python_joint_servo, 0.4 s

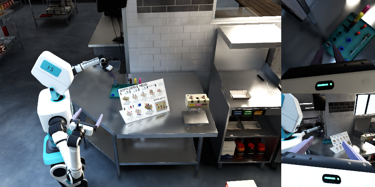R joints 20 52 58 122 -45 92 6, 274 -287 443, 43 90 -7, 87 -43 -23, 128. L joints 87 71 -75 65 74 -79 24, 550 638 147, 35 21 -91, 52 -86 0, 38. Torso joints 384. Base. Camera 288 -1526 1397, 20 80 -56, 96 -27 -4
right.servo_j([0.345, 0.907, 1.007, 2.138, -0.786, 1.602, 0.112])
right.gripper.move(0.128)
left.servo_j([1.527, 1.240, -1.311, 1.131, 1.292, -1.377, 0.424])
left.gripper.move(0.038)
torso.move(0.384)
base.move(0.000, 0.000, 0.000)

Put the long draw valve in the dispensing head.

right.servo_j([0.346, 0.908, 1.006, 2.138, -0.786, 1.601, 0.112])
left.servo_j([1.520, 1.235, -1.311, 1.119, 1.294, -1.368, 0.418])
